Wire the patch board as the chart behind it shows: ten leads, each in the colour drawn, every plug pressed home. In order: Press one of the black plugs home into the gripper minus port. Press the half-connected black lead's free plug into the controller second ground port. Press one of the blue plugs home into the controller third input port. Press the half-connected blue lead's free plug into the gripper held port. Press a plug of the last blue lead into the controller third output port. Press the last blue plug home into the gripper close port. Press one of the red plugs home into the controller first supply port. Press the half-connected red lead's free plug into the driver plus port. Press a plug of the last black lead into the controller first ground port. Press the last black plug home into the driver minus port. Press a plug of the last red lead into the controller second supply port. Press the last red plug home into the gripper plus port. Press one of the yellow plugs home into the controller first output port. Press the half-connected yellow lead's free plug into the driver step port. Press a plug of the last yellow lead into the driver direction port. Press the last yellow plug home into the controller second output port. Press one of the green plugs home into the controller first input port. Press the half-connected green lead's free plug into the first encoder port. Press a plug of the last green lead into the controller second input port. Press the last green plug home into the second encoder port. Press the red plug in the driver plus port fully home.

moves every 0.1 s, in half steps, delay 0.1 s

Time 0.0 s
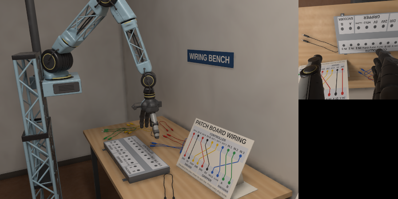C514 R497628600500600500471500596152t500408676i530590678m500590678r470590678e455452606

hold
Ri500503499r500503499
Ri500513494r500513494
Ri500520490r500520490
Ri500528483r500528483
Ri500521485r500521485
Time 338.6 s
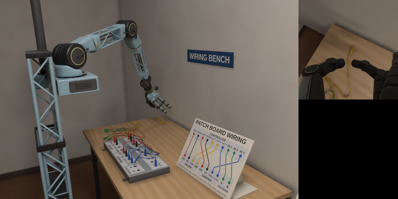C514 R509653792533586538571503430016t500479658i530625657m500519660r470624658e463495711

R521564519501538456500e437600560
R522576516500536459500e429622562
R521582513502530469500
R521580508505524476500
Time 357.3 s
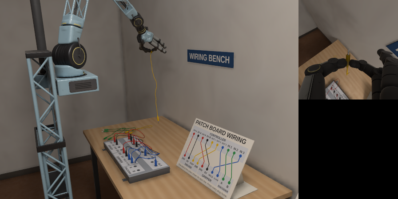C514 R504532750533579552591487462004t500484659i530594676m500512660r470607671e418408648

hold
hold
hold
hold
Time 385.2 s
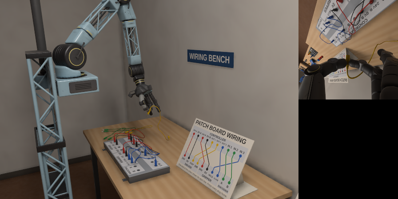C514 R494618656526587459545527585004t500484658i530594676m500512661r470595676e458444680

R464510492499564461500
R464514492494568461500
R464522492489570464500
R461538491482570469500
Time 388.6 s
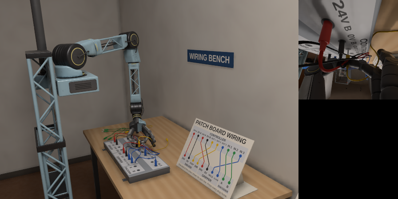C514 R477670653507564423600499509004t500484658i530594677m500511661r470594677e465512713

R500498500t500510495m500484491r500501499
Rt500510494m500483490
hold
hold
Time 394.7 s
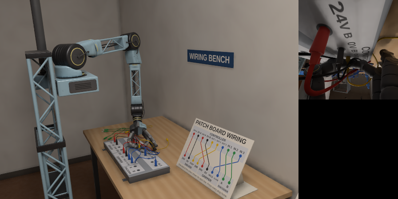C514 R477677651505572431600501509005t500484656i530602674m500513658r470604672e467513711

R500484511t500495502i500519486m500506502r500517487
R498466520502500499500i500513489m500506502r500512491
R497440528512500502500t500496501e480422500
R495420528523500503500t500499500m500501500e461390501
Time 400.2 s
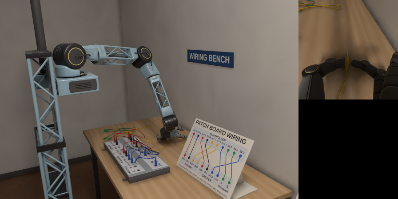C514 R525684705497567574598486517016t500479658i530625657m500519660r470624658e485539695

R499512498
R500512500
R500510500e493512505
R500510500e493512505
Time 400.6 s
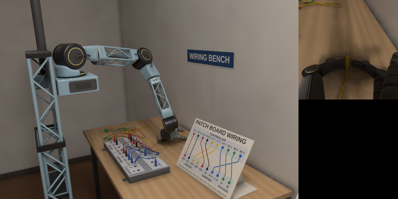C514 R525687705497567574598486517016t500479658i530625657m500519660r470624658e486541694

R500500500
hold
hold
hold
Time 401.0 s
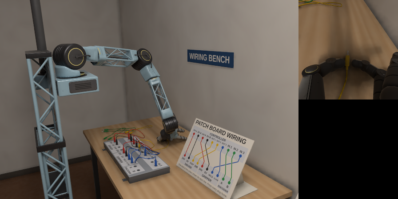C514 R525687705497567574598486516016t500480657i530625657m500519660r470624658e485542695

hold
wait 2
R498504501m500499500
R498506501t500502499i500499501m500496498r500499500
R500506500t500505497i500496504m500490495r500496503
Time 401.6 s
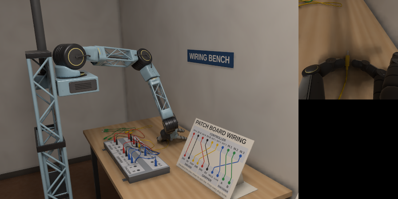C514 R525687705497567574598486516015t500480657i530625657m500519660r470624658e485542695

Rt500509496i500492507m500485492r500494505
Rt500510495i500491507m500485492r500492506
Rt500510496i500492507m500487494r500491507
Rt500511495i500492506r500491507
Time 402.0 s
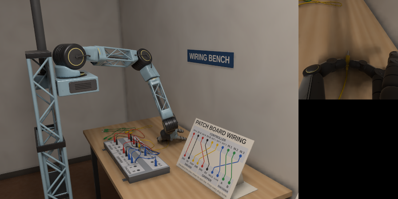C514 R526688705498567574598485516006t500482656i530618663m500512656r470619662e485542695

Ri500492505m500486493r500492506
R496498502t500512494i500492505m500485492
R496488502i500494504r500493505
R499472503t500512494i500493504m500484492r500494504
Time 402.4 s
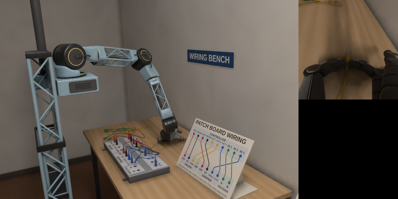C514 R525687705499567574597484516005t500484657i530607671m500512658r470613667e485541695

R500460500
R500456500t500511494i500497501m500485492
R500460500t500507496i500497501m500491495r500502498
R500476500t500505496i500496502m500493496
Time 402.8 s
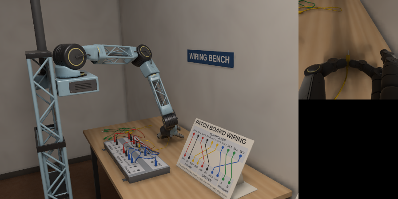C514 R525680705498567574598485516004t500484658i530601674m500512659r470604673e485535696

R501490502500500500500i500495502r500504497
hold
Ri500497501
R499496498t500506496m500492495r500507496
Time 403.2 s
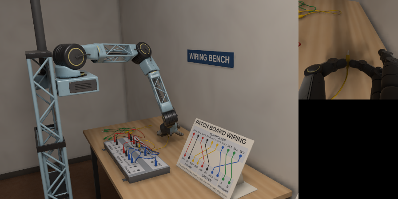C514 R525677705498567574598485516005t500484658i530596676m500512659r470601675e485532697

R499478498t500507496m500491495
R500452500498500501500t500508496m500490495e489458514
R500416500496498500500
R497388499494498501500m500489494e473402523
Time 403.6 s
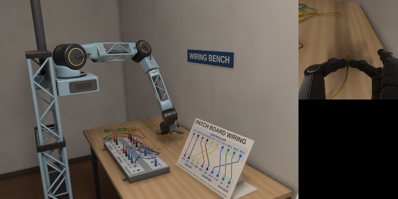C514 R525672705498568574598486516004t500484658i530595676m500512659r470606672e484528698

R497366499494496501500t500510494m500486492e464382522
R493356499494492501500t500511493m500484490e456374519
R488352497494486501500t500512492m500482489e456374508
R481356491495480498500t500514491m500480487e455382502
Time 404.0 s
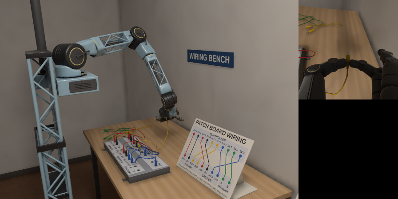C514 R524646704496571570597486519004t500484658i530595676m500512659r470607671e476504702

R463388481500460491500t500515490m500478486e467420499
R447424473508440483500e482460499
R440460467517430479500
R440478467523426477500
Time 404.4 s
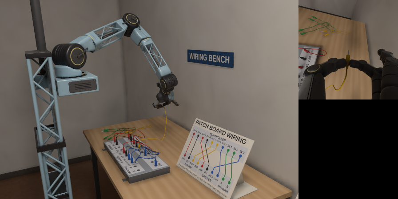C514 R514621700481572567584476549004t500484659i530595676m500512659r470607671e469486703

R439488465528424479500
R440490467531424482500e525530491
R441494469534424488500e524538494
R441498469532422493500e519540498
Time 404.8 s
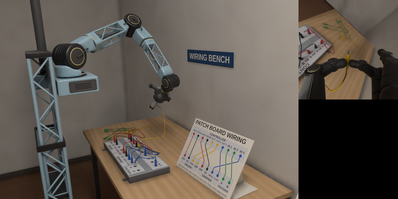C514 R503618694460565565549455575004t500484659i530595676m500512659r470607671e472488701

R443498470530420500500e514540503
R443498470524420505500e509522500
R445500474512424503500e493498505
R449500478501430497500
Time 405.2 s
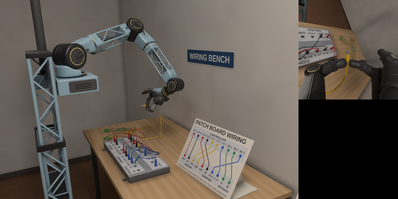C514 R488617686427554542497437577004t500484659i530595676m500512659r470607671e474494701

R454498485494442485500
R461498491490454472500
R469498494495464463500
R478498494500470459500
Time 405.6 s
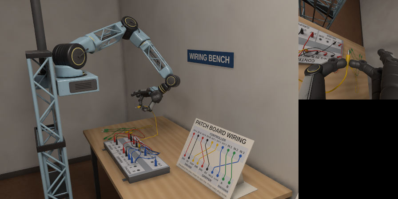C514 R480617683424563513464441573004t500484659i530595676m500512659r470607671e462490709

R484500498505474456500
R486502502511476456500
R491502504519476459500
R496502502526476460500e444452501
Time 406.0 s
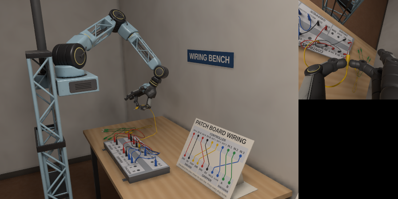C514 R476618682444583504436454561004t500484659i530595676m500512659r470607671e444477715

R499504498532478464500
R495506493537480469500e502458475
R495506485539484474500e536464463
R494508476541486480500e562480458
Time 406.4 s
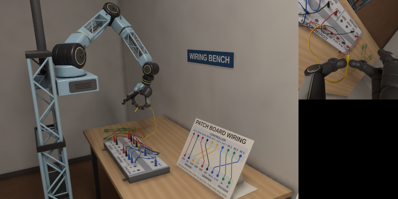C514 R475619683466593517417462540004t500484659i530595676m500512659r470607671e438467712

R492508471543488484500e582498458
R488510468544488485500e581534476
R477520462544488485500e585570489
R466532456544486485500e603592481
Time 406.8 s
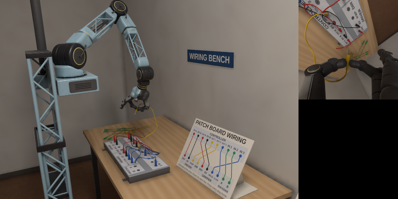C514 R474621678475588541409465520004t500484659i530595676m500512659r470607671e452467705

R460536454544486485500e624602459
R459542457540488487500e620612455
R453560466529490485500e591622469
R443578479517492484500e561632484
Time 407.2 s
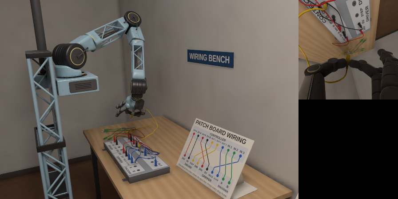C514 R466628669480575563404473502004t500484659i530595676m500512659r470607671e474487699

R441586484513492484500m500479487e547634488
R440590482511494480500e563618460
R437594481508496479500e583604420
R435590487506496478500
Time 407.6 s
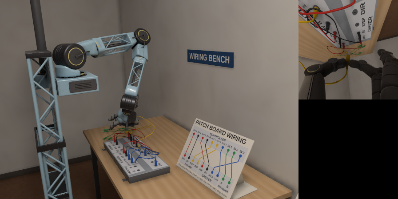C514 R455646666486571569401486494004t500484659i530595676m500512659r470607671e487513694

R440580491504496479500e537610454
R451564497501498482500
R477542497
R494524496
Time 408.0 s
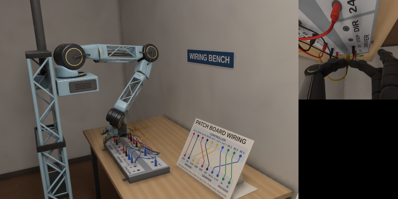C514 R442664664496570572400503492004t500484659i530595676m500512659r470607671e496538682

Rm500481489
Rt500511492i500498501m500486492r500499500
Rt500508494i500497501m500491496
Ri500498501r500501499
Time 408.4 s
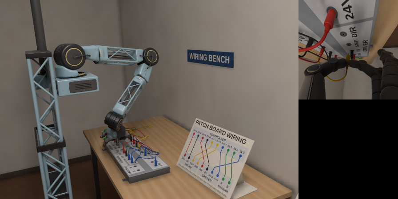C514 R442666664496570571400502492004t500484659i530594676m500512659r470606672e496539682

Ri500500499
Ri500501500
hold
hold
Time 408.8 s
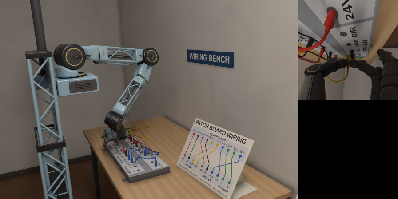C514 R442666664496570571400502492004t500484658i530593677m500512660r470602674e495539682

R499502498501500502500i500501500m500489494r500506496
R500506496500500504500
R502510495501500506500
R502510495501500508500
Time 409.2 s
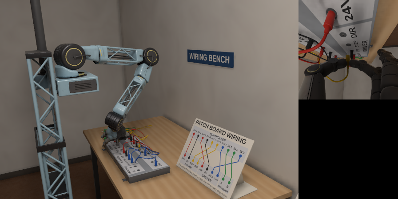C514 R442666664495570571400501492004t500484658i530595677m500512660r470602674e496540682

R500510496
R499510498
R499512498
R500512500
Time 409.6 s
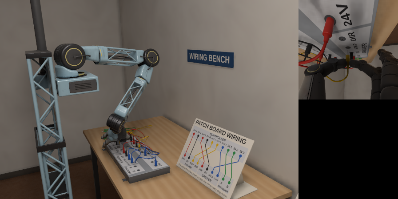C514 R442668663492569572400497492004t500484658i530595677m500512660r470602674e496541681

R500512500501500502500
R500512500
R500510500
hold
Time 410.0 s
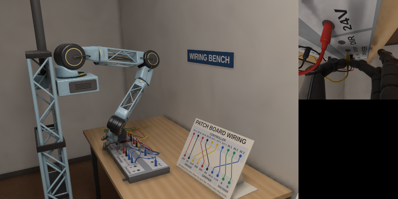C514 R442671663492569572400497492004t500484658i530595677m500512660r470602674e497544680

hold
Rt500508495m500489493
hold
R500502500t500509495m500487492
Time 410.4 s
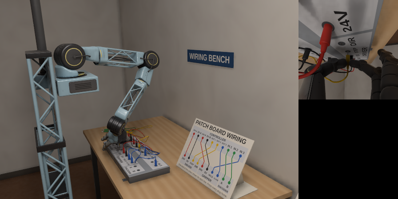C514 R442672663492569572400497492004t500484658i530595677m500512660r470602674e496544680

R500504500
R500508500t500510494m500485490
R500510500t500512493m500482489
R500510500t500507496m500490494r500503498
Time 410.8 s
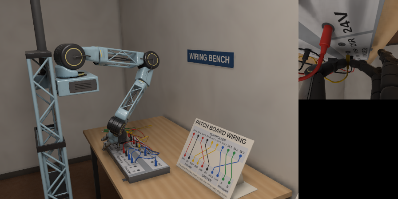C514 R442673663492569572400497492004t500484658i530595677m500512660r470602674e496545680

R497504499t500501500m500499500r500501500
R498500501t500499500m500501500
R499500503499500498500
R500500504t500498500m500502500
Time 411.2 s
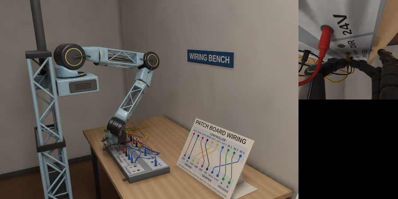C514 R442673663492569572400497492005t500484658i530595677m500512660r470602674e496545680

R498500505501500497500t500498500m500502500r500499501
R499502507500500496500t500495500i500505497m500505500r500503498
R500502509500500496500i500517491r500512492
R498502510t500501500i500529481m500496500r500522483
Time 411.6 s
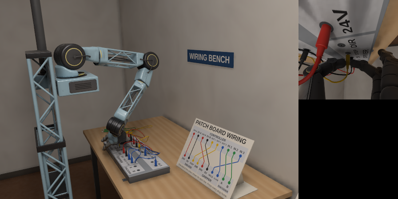C514 R442674664493569572400499492011t500481658i530597675m500516660r470603674e496546680

Rt500502500m500495500
R500502500t500502500m500495500
Rt500503499m500497498r500506495
R500504500t500510494i500498501m500486491r500501499
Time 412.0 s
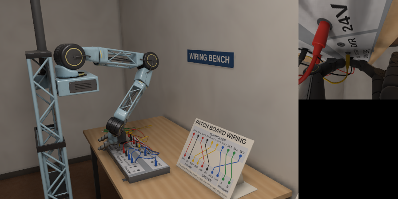C514 R442674665494569572400500492009t500481658i530624658m500513660r470621660e495546681

R500506500t500517490i500494505m500477484r500496503
R500510500t500518489i500493506m500474482r500492507
R500512500i500492506r500492506
R500514500i500492506r500492506
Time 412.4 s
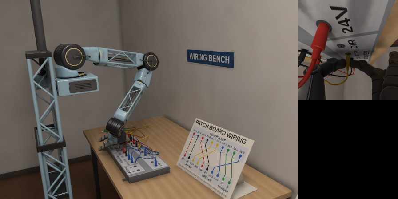C514 R442675665494569572400500492005t500484656i530618663m500512658r470617664e495546681

R499518498t500516491i500492506r500492505
R499520498i500492505r500492505
R499518498i500492505r500492505
R499520498i500495503r500492505
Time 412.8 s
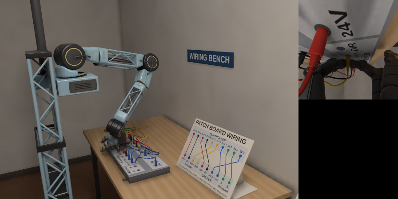C514 R442676665494569572400500492005t500484656i530608670m500513658r470607670e495548681

R499522498i500494503r500493504
hold
hold
R499510498t500513493i500497501m500478487
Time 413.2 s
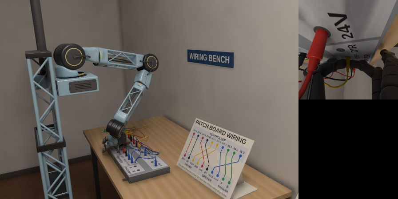C514 R442677665494569572400500492005t500484656i530601674m500513658r470600674e495548681

R499506498t500505498i500501500m500491496
R500504500t500499500i500502499m500499500r500501500
R501498497m500501500
R502484488t500499500
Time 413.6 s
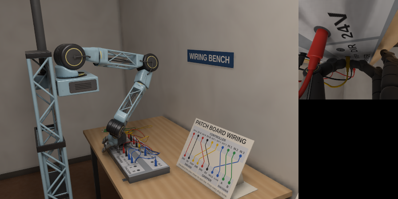C514 R442677665494569572400500492007t500482656i530601674m500513659r470600674e495548681

R505466476500500500500
R515448474488500503500t500498499m500501499
R526440480477498508500t500498500i500510494m500503500r500510494
R532436488472498510500t500499501i500516490m500504501r500516489
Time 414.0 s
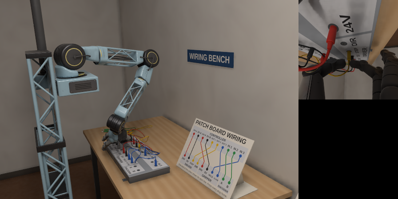C514 R445667660492574566400497492011t500481656i530604672m500515658r470603673e495535683

R535434491472500510500t500499502i500516489e458368553
R538428503477504512500i500513490m500502501r500509493e432376573
R542424517480506515500i500508493r500510492e404388590
R542424526481508517500i500505495r500508493e389400590
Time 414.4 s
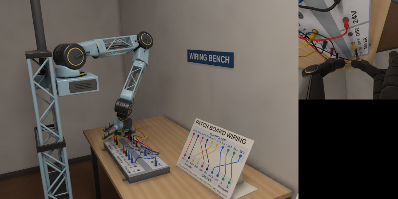C514 R451655659487583555401488494014t500480658i530620661m500518659r470617664e488515693

R540430537480514515500i500503497r500506495e384400579
R536446554477524512500e392390553
R532458569474532509500e395380535
R530462574472534510500e398380520
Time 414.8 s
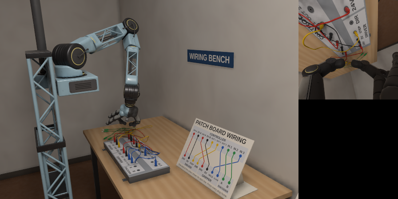C514 R459642668484588544403477510015t500479658i530624657m500518659r470624657e466493708

R524466575470534506500e394392513
R509478577471534498500
R495486579468534492500
R489490579467534490500
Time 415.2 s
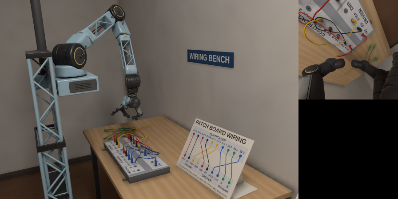C514 R463636683490595528410479539015t500479658i530624657m500518659r470624657e445471712

R487490575470536487500
R476490569473540479500
R464490568475546474500
R456492565481552471500
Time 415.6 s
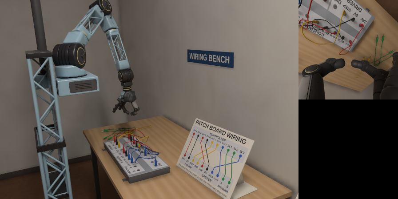C514 R460634698506599508424499565015t500480658i530624657m500518660r470624657e423459713

R458492555486560469500
R462494547493570468500
R464496544498576470500
R474498542502578475500
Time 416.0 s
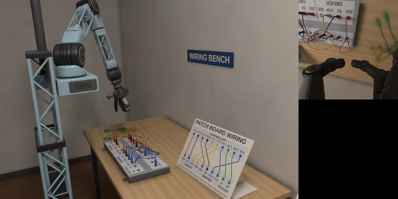C514 R452632709526596492465517592015t500480658i530624657m500518660r470624657e402455714

R482498534509578481500
R489498529514580483500
R491500530516580487500e504508505
R495502533516580491500e523506503
